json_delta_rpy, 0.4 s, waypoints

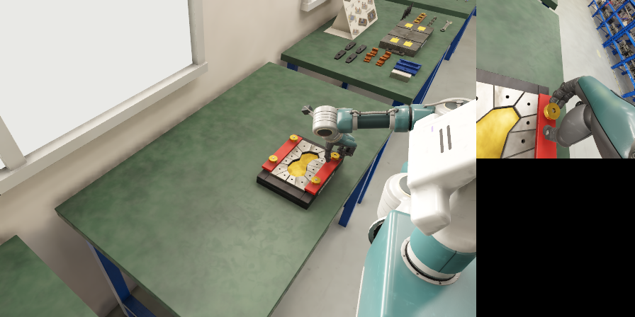R 216 -567 919, -1 1 -100, -61 -79 0, 37, tips 15 21 124, 24 73 125, 6 73 125, -10 40 66, -21 39 59. Base. Camera 223 336 1696, 26 -68 -69, -93 -38 2

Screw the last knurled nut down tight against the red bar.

{"arm": {"position": {"x": -4.8, "y": 25.2, "z": -0.4}, "rotation": {"roll": 0.1, "pitch": 0.1, "yaw": 0.0}, "grip": 0.27, "thumb": {"thumb_x": 0.2, "thumb_y": -0.9, "thumb_z": 0.0}, "index": {"index_x": -0.8, "index_y": -1.8, "index_z": -0.5}, "middle": {"middle_x": 0.0, "middle_y": 0.5, "middle_z": 0.0}, "ring": {"ring_x": 0.0, "ring_y": 0.0, "ring_z": 0.1}, "little": {"little_x": 0.3, "little_y": 0.0, "little_z": 0.0}}, "base": {"forward": -0.2, "left": -0.3, "turn_left": 0.0}}
